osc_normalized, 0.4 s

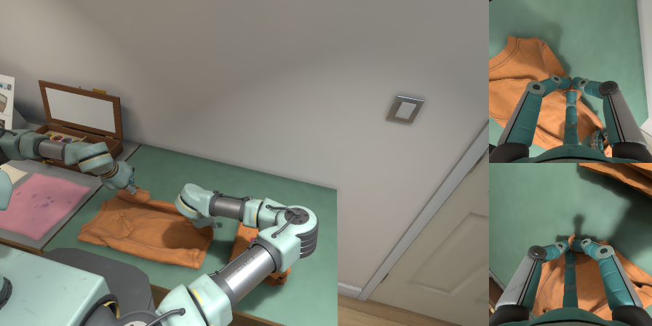R 515 -157 54, 48 0 -88, -88 0 -48, 3, tips 0 -9 147, 9 6 146, -9 5 147. L 520 125 112, 47 0 -88, 88 0 47, 4, tips 0 11 145, 8 -3 144, -9 -3 144. Base. Camera -70 -363 819, 76 13 -63, 25 -96 10

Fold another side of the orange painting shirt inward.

[-0.064, -0.004, -0.007, 0.002, -0.055, 0.000, 0.92, 0.000, 0.000, 0.000, 0.000, 0.000, 0.000, 0.000, 0.000, 0.000, -0.184, 0.005, -0.097, -0.005, -0.060, 0.000, 1.00, 0.000, 0.000, 0.000, 0.000, 0.000, 0.000, 0.000, 0.000, 0.000, 0.000, 0.000, 0.000]
